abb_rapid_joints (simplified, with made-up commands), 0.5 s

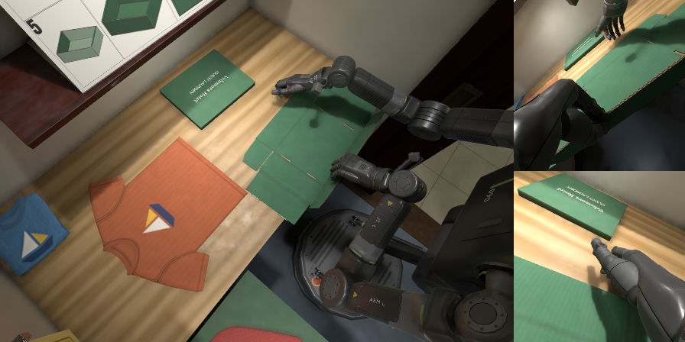R joints 37 12 -21 71 27 -62 20, 616 -138 16, 0 31 -95, 100 1 0, 0, tips 64 96 79, 23 81 105, 5 84 111, -14 78 106, -31 69 91. L joints 23 11 -70 123 -21 -101 63, 332 -23 59, 19 -1 -98, -98 3 -19, 0, tips 16 -37 124, 22 -50 125, 4 -50 125, -12 -48 122, -27 -48 109. Torso joints 323. Base. Camera 368 413 857, 19 -31 -93, -76 -64 6
T_ROB_R: MoveAbsJ [37.3,12.2,-20.9,71.0,27.4,-61.6,20.4], v10, fine, tool0;
T_ROB_R: g_MoveTo 0.0;
T_ROB_R: Set_thumb [64.3,95.9,79.4];
T_ROB_R: Set_index [22.9,80.6,104.9];
T_ROB_R: Set_middle [4.9,83.7,111.0];
T_ROB_R: Set_ring [-13.5,78.2,105.8];
T_ROB_R: Set_little [-31.5,68.9,91.3];
T_ROB_L: MoveAbsJ [23.1,11.2,-69.6,123.5,-20.7,-101.4,62.8], v10, fine, tool0;
T_ROB_L: g_MoveTo 0.0;
T_ROB_L: Set_thumb [15.6,-36.8,124.4];
T_ROB_L: Set_index [21.6,-49.7,125.5];
T_ROB_L: Set_middle [4.4,-49.6,124.6];
T_ROB_L: Set_ring [-12.0,-47.7,121.6];
T_ROB_L: Set_little [-27.4,-48.3,108.6];
Set_torso [322.9];
Set_base [0.0,0.0,0.0];

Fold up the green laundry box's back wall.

T_ROB_R: MoveAbsJ [37.5,11.9,-21.0,69.7,27.3,-60.6,20.3], v20, fine, tool0;
T_ROB_R: Set_thumb [64.3,95.8,79.4];
T_ROB_R: Set_index [22.9,80.8,104.6];
T_ROB_R: Set_middle [4.9,83.8,110.9];
T_ROB_R: Set_ring [-13.5,78.9,106.1];
T_ROB_R: Set_little [-32.0,69.5,91.3];
T_ROB_L: MoveAbsJ [22.4,12.9,-72.4,124.0,-24.8,-98.9,63.8], v30, fine, tool0;
T_ROB_L: Set_thumb [17.3,-58.4,115.6];
T_ROB_L: Set_index [19.9,-38.6,121.2];
T_ROB_L: Set_middle [4.5,-46.5,122.9];
T_ROB_L: Set_ring [-11.6,-45.6,120.8];
T_ROB_L: Set_little [-27.9,-48.7,109.4];
